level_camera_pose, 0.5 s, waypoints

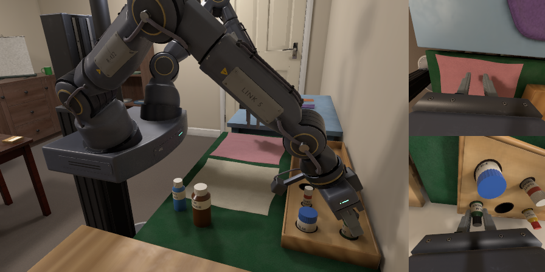R 277 357 404, 50 87 -2, 5 0 100, 26. L 192 359 1013, 0 100 0, 93 0 -36, 28. Base. Camera 418, -1 37 93, 100 4 0
R569589351550587498505500600026 L548590503500600500593500464028 B500500500

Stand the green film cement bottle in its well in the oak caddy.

R569592351550587498505500600020
